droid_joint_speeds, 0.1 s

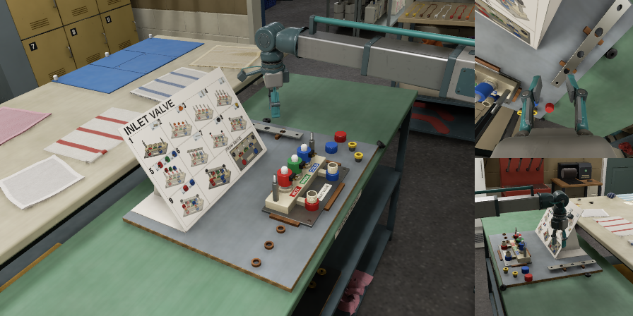R joints 5 93 166 166 0 -93 -40, 836 -75 137, 0 0 -100, 57 -82 0, 45. Torso joints 632. Camera 289 938 709, 48 -69 -54, -85 -52 -9

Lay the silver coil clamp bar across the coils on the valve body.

[0.10, -0.08, 0.072, 0.072, -0.01, 0.05, 1.10, 0.53, 0.000]
